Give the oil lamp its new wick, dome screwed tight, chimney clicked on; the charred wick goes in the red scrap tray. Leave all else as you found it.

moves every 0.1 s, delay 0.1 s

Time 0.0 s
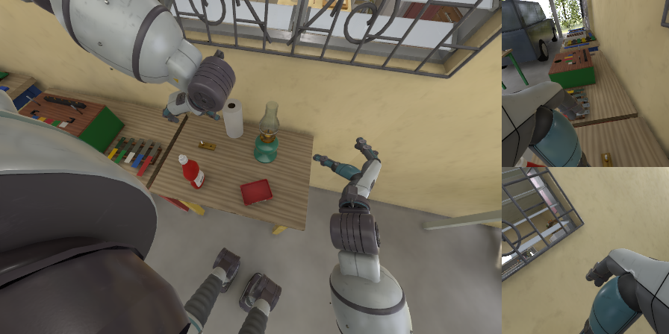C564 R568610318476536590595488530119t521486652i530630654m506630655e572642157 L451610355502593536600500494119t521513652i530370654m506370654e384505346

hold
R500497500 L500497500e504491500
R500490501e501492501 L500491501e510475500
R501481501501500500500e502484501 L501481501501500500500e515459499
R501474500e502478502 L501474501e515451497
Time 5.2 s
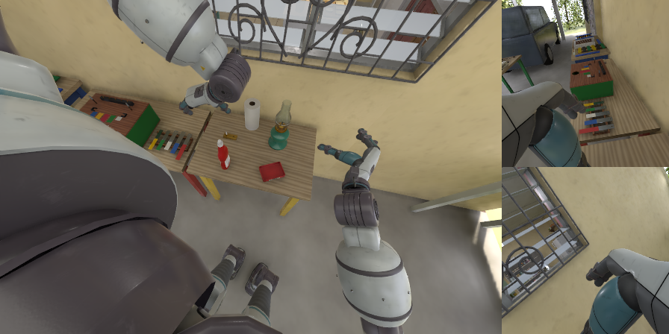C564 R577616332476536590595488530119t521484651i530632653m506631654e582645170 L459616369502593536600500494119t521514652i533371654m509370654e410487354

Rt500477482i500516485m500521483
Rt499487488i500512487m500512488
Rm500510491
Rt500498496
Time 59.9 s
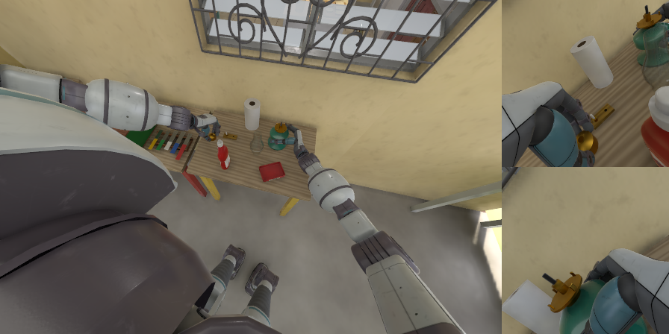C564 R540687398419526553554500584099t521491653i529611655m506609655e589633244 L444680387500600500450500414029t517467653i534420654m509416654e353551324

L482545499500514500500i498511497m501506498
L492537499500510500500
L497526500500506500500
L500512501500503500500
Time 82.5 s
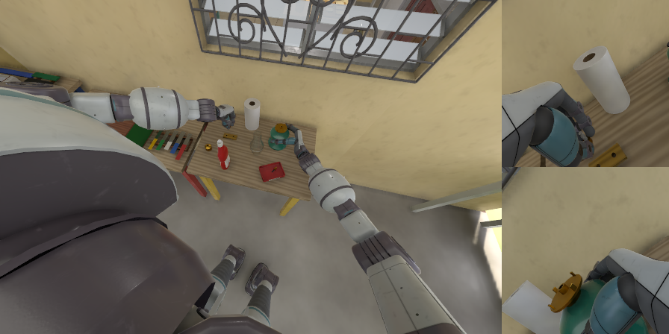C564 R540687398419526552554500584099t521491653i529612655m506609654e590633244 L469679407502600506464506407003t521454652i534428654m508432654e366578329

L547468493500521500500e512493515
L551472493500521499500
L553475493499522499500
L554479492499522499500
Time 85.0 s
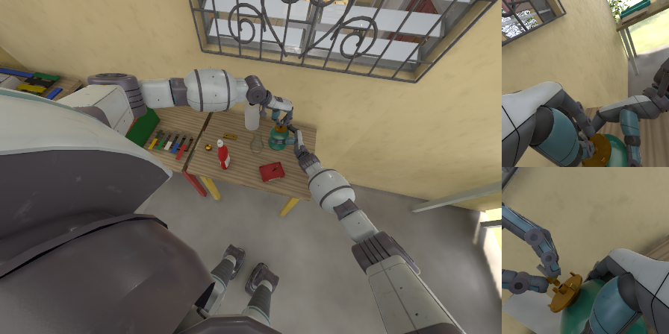C564 R540687398419526552554500584099t521491653i529611655m506609655e590633244 L536664397515599500406514469003t521454652i533428654m508432654e401587350

L500505500
L501505500
L501505500
L500505500
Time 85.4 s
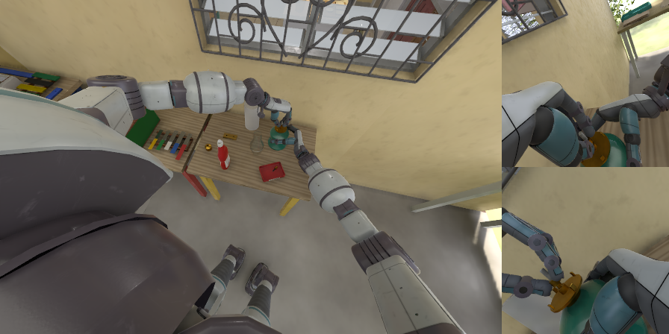C564 R540687398419526552554500584099t521491653i529611655m506609655e589633244 L536666397516599500406515469003t521454652i533428654m509432654e401587350

L500506500
L500506500
L501507500
L501507500
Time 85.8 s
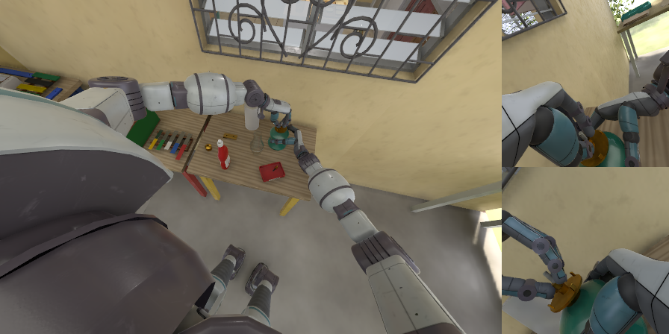C564 R540687398419526552554500584099t521491653i529611655m506609655e589633244 L536668397516599500406515469003t521454652i533429654m509432653e402588350

L501507500
L500509500
L500500500
hold
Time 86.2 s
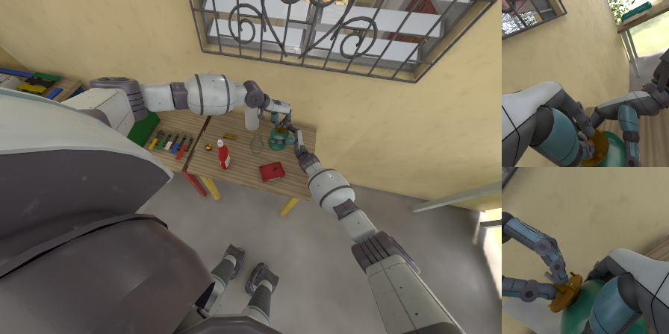C564 R540687398419526552554500584099t521491653i529612655m506609655e590633245 L537668397516599500406516469003t521454652i533429654m509432653e402589350

R501500501 L501501501
hold
hold
hold
hold
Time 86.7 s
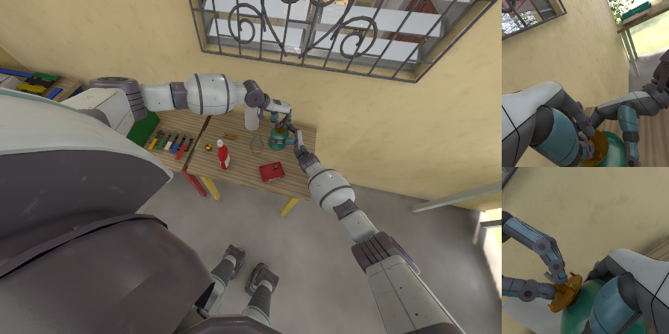C564 R540687398419526553554500584099t521491653i529611655m506609655e589633244 L536668397516599500406515469003t521454652i533429654m509432653e402588349

L501501500500499500500t501493498i499504499m500502500
L501501500500498500500t500499500i500501500m500501500
L501501500500498500500t500501500i500499500m500499500
hold
Lt500501500i500499500m500499500
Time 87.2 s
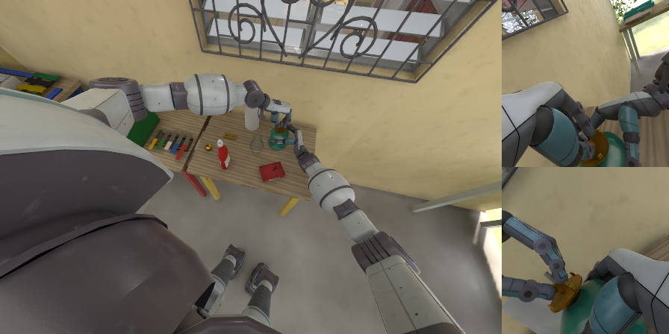C564 R540687398419526553554500584099t521491653i529611655m506609655e589633244 L536668397516599500407515467005t521455653i533428654m509431654e402589349

L500499500i500498500m500498500
L500490500t500504500i500495500m500494500
L500479500t501510500i500489500m500487500
L501471500t501512500i500488500m500484500
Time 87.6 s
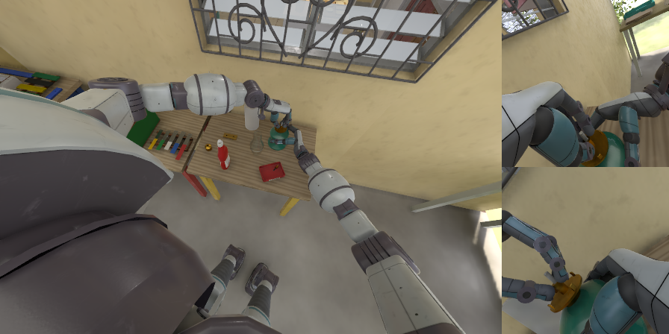C564 R540687398419526552554500584099t521491653i529611655m506609655e589633244 L536665397516599500407515467012t521458653i533424654m509427653e401587349

L499471500t500512501i500488501m500487501
L492475499499499500500t500511501i500489501m500489501
L482481498499497501500t500511500i500489500m500490500
L465488496499494501500t500509500m500492500
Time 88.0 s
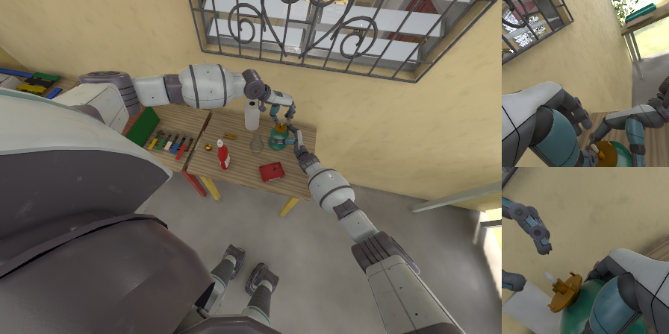C564 R540687398419526553554500584099t521491653i529611655m506609655e589633244 L534655397516599500407515466044t521473654i534408655m509410654e396583349

L452493494498493502500i500497500
L442499494498491502500t500503500e455476482
L441502493498490502500e456474480
L441506493498489503500
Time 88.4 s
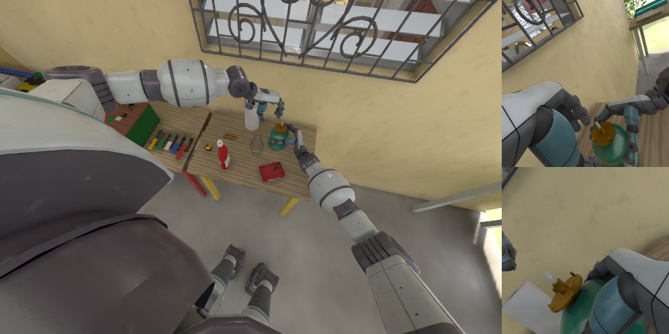C564 R540687398419526552554500584099t521491653i529611655m506609655e589633244 L518652395514599500411513457056t521480653i534403655m509404654e384577344

L441507493498488503500
L441510494498488503500
L441512494498488503500
L441514493498487503500
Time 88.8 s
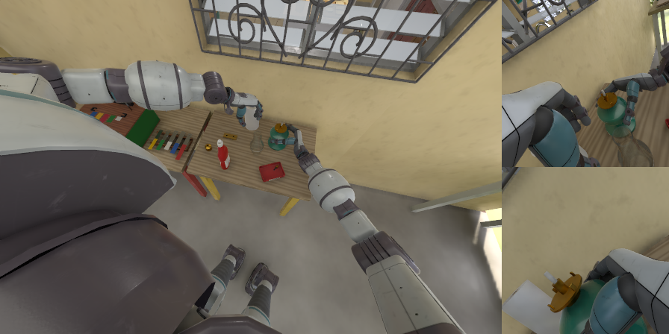C564 R540687398419526552554500584099t521491653i529611655m506609655e589633244 L491655392510600500420508441056t521480653i534403655m509404654e364564333

L442515493499487503500
L443517493499487504500
L444520493499487503500
L445523494499488503500
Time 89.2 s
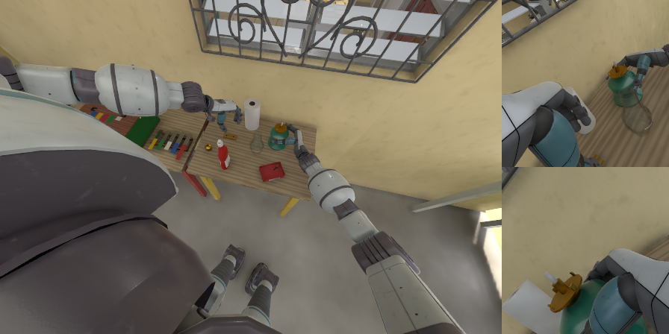C564 R540687398419526552554500584099t521491653i529611655m506609655e589633244 L467661389506600500431504427056t521480653i534403655m509404654e354553325

L446527494499488503500
L449531494499489503500
L453536494499490503500
L462541495500491503500
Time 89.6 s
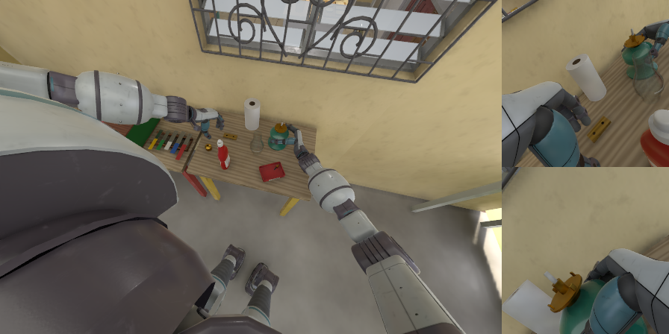C564 R540687398419526552554500584099t521491653i529611655m506609655e589633244 L446673387503600500444501417056t521480653i534403655m509403654e351548321

L472544497500492502500
L486537498500495501500
L496527500500498501500
L501514500
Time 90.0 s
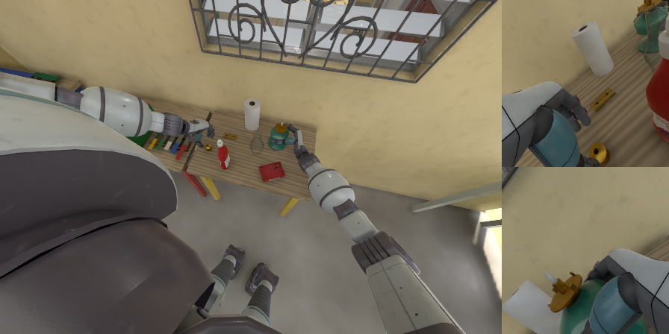C564 R540687398419526553554500584099t521491653i529611655m506609655e589633244 L436688386501600500452500412056t521480653i534403655m509404654e352555321

hold
hold
hold
hold
L499507502t500498500i500502500m500501500
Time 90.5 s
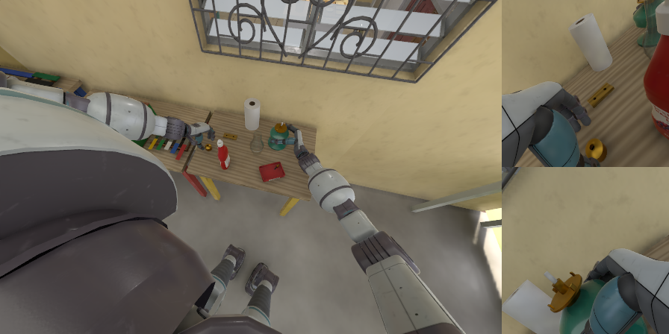C564 R540687398419526553554500584099t521491653i529611655m506609655e589633244 L436691386500600500452500412056t521480653i534403655m509403654e352557321

L498515503t500496500i500505500m500504500e505509504
L498521503i500502500m500501500
L499521504t500491499i500504499m500503499
L499519502t500499500i500501500m500502500
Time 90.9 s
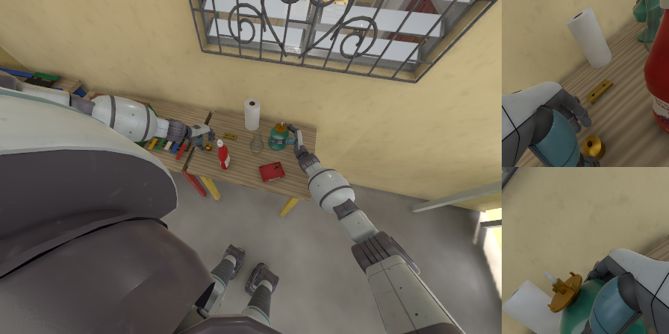C564 R540687398419526553554500584099t521491653i529611655m506609655e589633244 L435695387500600500452500412050t521477653i533407655m509406654e354560322

L500514501t500497500i500503500
L500507501t500503500i500500501
Lt500502500
Li500499500
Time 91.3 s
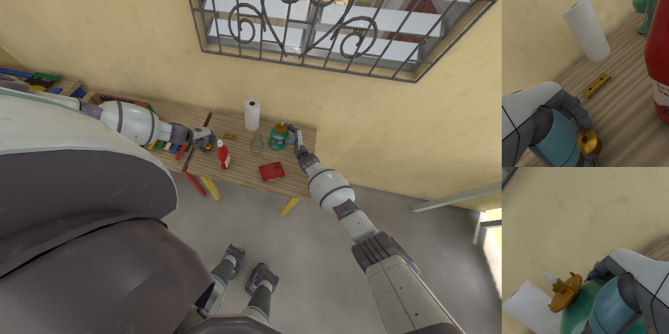C564 R540687398419526553554500584099t521491653i529611655m506609655e589633244 L435702387500600500452500412046t521474653i533409655m509408654e355565322

hold
L500500500
hold
Lt500497500i500505500m501503500
Lt500493500i500508500m501506500
Rt500534504i500470498m500486498 Lt500490500i500511500m500509500
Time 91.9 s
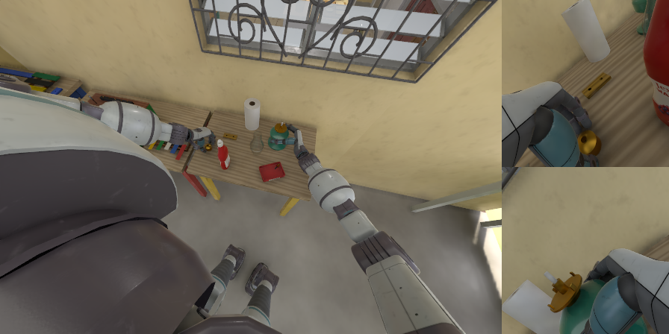C564 R540687398419526553554500584099t521491653i529611655m506609655e589633244 L435702387500600500452500412044t521474653i533411655m509410654e355565322

Lt500489500i500506500m500510500
Lt500501500i500502499m500502500
Lt501495498i499504498
Lt502490497i499507498m499502498
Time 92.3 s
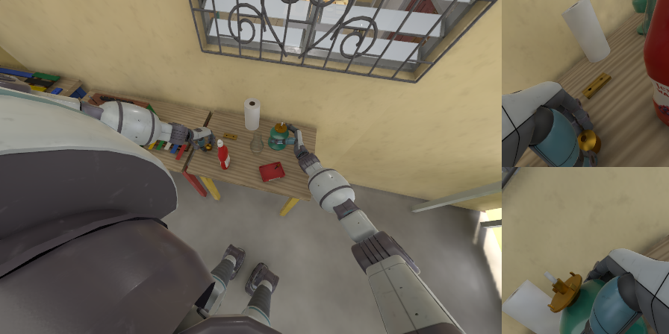C564 R540687398419526553554500584099t521491653i529611655m506609655e589633244 L435701387500600500452500412033t521470653i534417654m509416654e355565322

Lt502491498i499505499m500501499
L500494500500499500500m500502499
L501483500500496500500t501490498i499507498
L504469501501493500500m500503499
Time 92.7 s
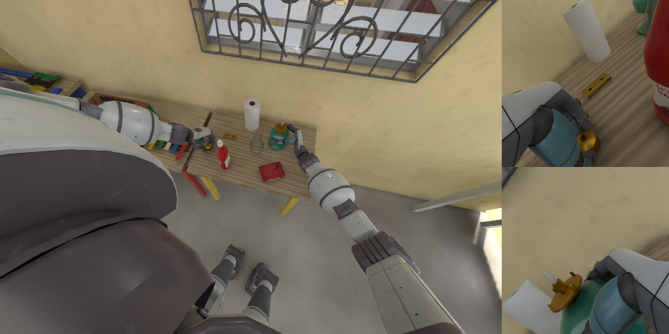C564 R540687398419526552554500584099t521491653i529611655m506609655e590633244 L435699387500600500454500411031t521468653i534417655m509416654e354563322

L510456501500490500500t501489498i499508498m500504499
L520450501500487500500t502487498i499509499m500505499
L530449503500484501500t503486497i499509498
L538454503500482501500t503484496i499510498m499506498
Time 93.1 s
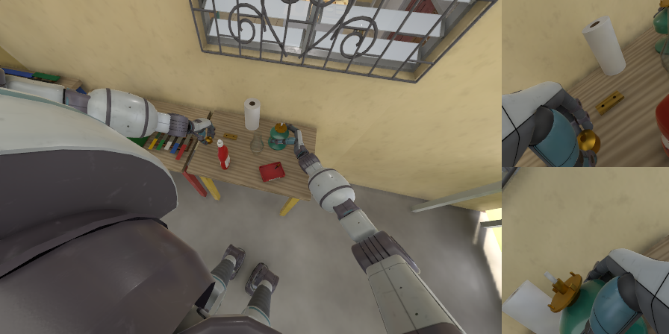C564 R540687398419526552554500584099t521491653i529612655m506609655e589633244 L442680388500600501470501405030t521468653i534417655m509417654e353555322

L544458505500481501500
L549463504500480500500t503483496i499512497m500507498
L553467505500479500500m500507498
L555470505500479500500e536545523
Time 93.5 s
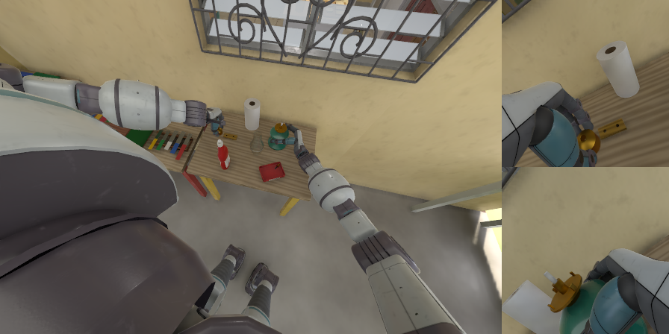C564 R540687398419526552554500584099t521491653i529612655m506609655e589633244 L458666389500600501494501400029t521467653i534417655m509417654e356561325

L557474506500478501500e546549527
L558477506500478501500
L560479506500478501500
L561482505500478501500
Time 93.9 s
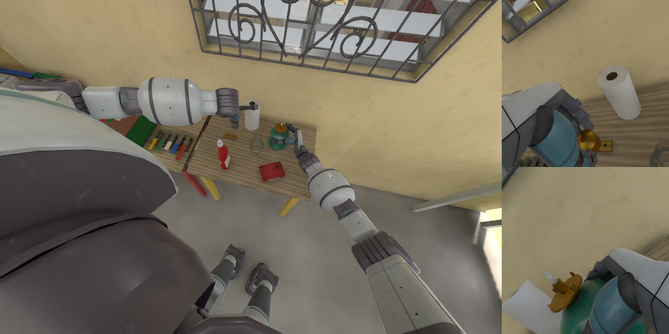C564 R540687398419526552554500584099t521491653i529611655m506609655e589633244 L480656391501600500524500403029t521467653i535418655m509418654e373579335

L562484506500478501500e578544525
L562487506500479501500e581537522
L562490506501480501500e583530519
L558493505501482501500e577523514
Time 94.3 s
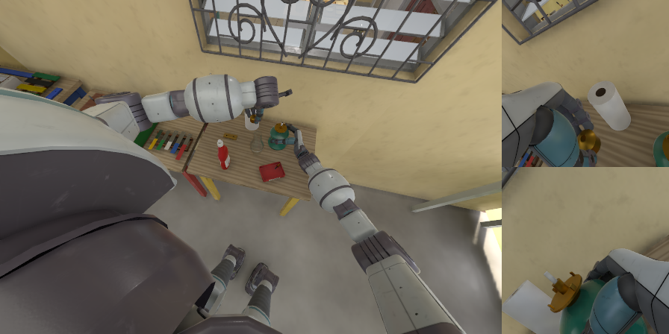C564 R540687398419526552554500584099t521491653i530611655m506609655e589633244 L504650393501600500552499414029t521467653i535418655m509418654e402597344

L550497504500486501500e563501519
L543499504500488500500e550477527
L539501504501489500500e546468528
L543506504501489500500e551476520
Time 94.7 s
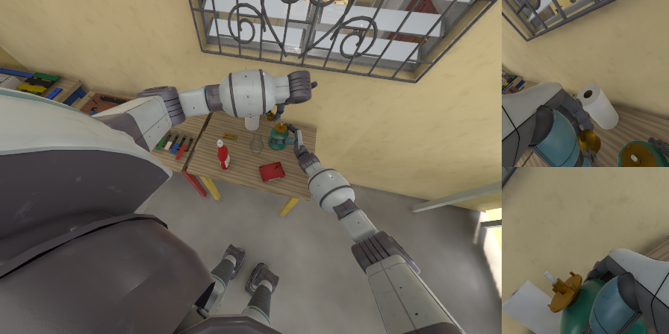C564 R540687398419526553554500584099t521491653i530612655m506609655e589633244 L524649395500600500568500427029t521467653i535418655m509418654e428598352

L541514504500490500500e550490510
L528522503500493500500e535502501
L512526501500496500500t504483496i497512497e517509496
L502525500e506510495
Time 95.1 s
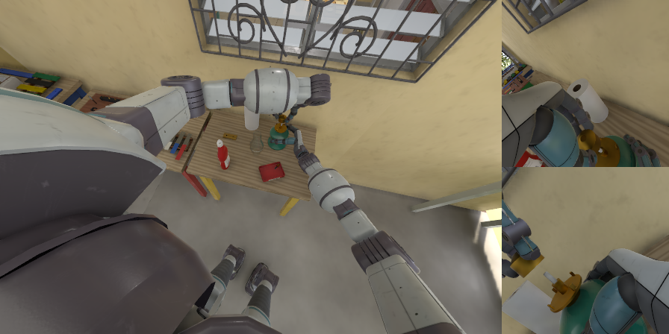C564 R539687398419526552554500584099t521491653i530611655m506609655e589633244 L537655396499600500576501435029t521467653i535418655m509418654e446593357

L500519500
L500511500
hold
hold
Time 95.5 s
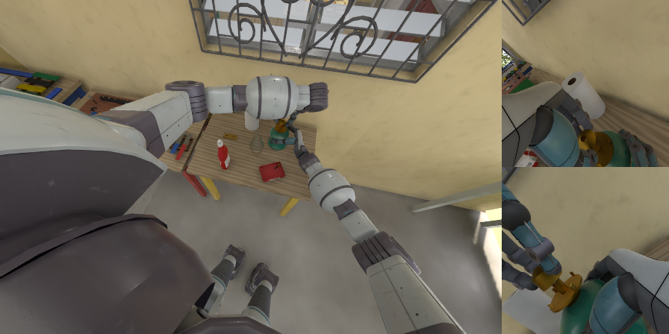C564 R540687398419526552554500584099t521491653i530611655m506609655e590633244 L537662396500600500577501436030t522468653i533417655m509418654e448596355

hold
L500503500
L500508501
L500511501
L500511500499500499500
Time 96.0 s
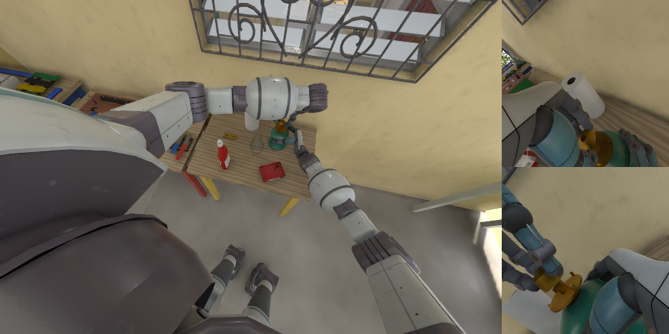C564 R540687398419526552554500584099t521491653i530612655m506609655e589633244 L537664396500600500577501436030t522468653i533417655m509418654e448597355

L500509500
L500507500500500500500
L500504500
L500502500500503500500
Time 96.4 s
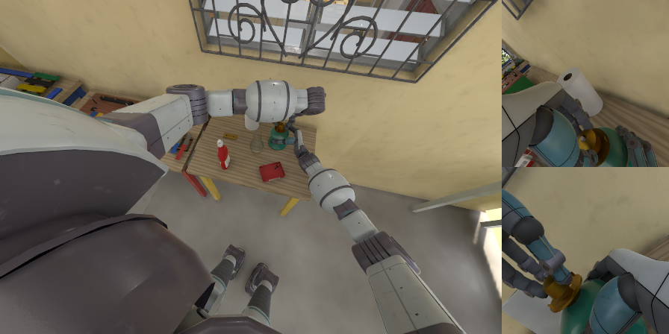C564 R540687398419526552554500584099t521491653i530612655m506609655e590633244 L537667396500600500577500436030t522468653i533417655m509418654e449598354

L500500500500515500500
L500500500500531500500e472484508
L500500500500545500500t501485497i499511497m500504499
L500501501500553499500t501488497i499510497m500503499e450473508
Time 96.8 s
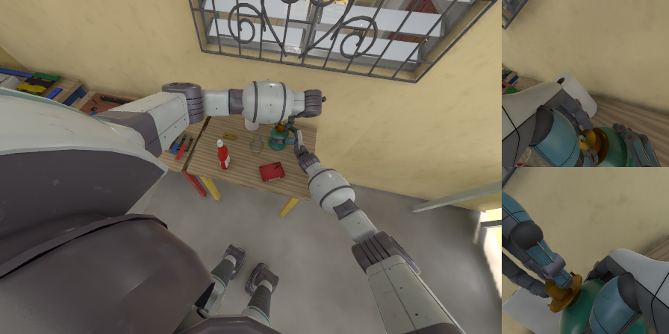C564 R540687398419526553555500584099t521491653i530612655m506609655e589633244 L537667396500600500562500422030t522468653i533417655m509418654e443596355

L500500500500557499500t502486497m500504499
L500500500500558499500t503484496i499511497m500505498e447471504
L500500499500558498500t504481495m500506498
L501500499499556498500e459471502
